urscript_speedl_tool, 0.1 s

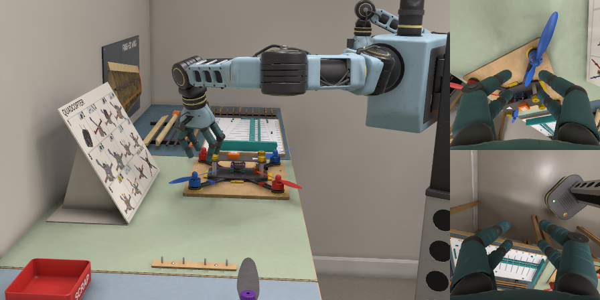R 477 255 2040, 0 100 0, 21 0 -98, 42, tips 19 -29 131, 19 29 131, -19 29 131, -19 -29 131. L -49 390 1456, 15 96 24, -86 0 51, 39, tips 19 28 131, 19 -28 131, -19 -28 131, -19 27 131. Base. Camera 509, 1 26 97, 100 -2 0

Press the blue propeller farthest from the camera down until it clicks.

speedl(in_tool([0.002, 0.004, -0.002, 0.00, 0.00, 0.00]), a=5) # right
rq_move(159) # right
set_thumb([0.000, 0.000, 0.000]) # right
set_index([0.000, 0.000, 0.000]) # right
set_middle([0.000, 0.000, 0.000]) # right
set_ring([0.000, 0.000, 0.000]) # right
speedl(in_tool([0.055, -0.185, -0.218, 0.05, 0.41, 0.21]), a=5) # left
rq_move(164) # left
set_thumb([0.000, 0.000, 0.000]) # left
set_index([0.000, 0.000, 0.000]) # left
set_middle([0.000, 0.000, 0.000]) # left
set_ring([0.000, 0.000, 0.000]) # left
set_base([0.000, 0.000, 0.00])
